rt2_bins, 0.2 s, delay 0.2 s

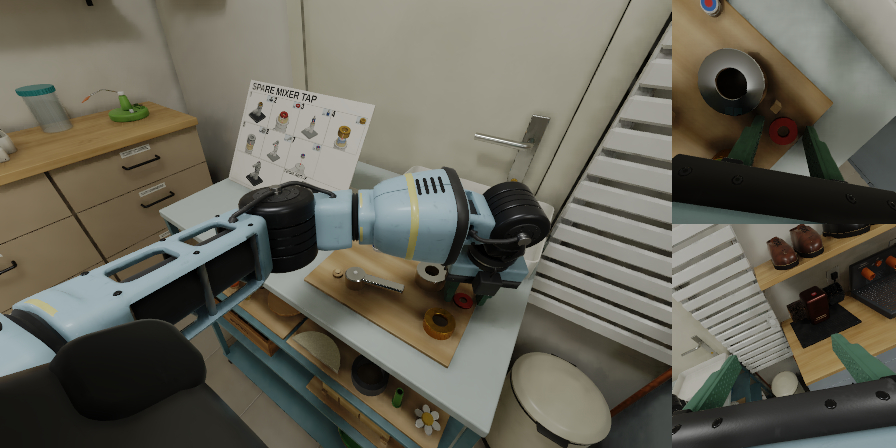R 379 -453 470, 93 -11 -35, -17 -98 -14, 110. L 618 75 23, 13 8 -99, 48 -88 -1, 47. Base. Head 37 38. Camera 196 52 463, 63 48 -61, 61 -80 0

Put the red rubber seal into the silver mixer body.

0 128 128 128 128 128 128 0 128 128 128 128 128 128 205 128 128 128 128 128
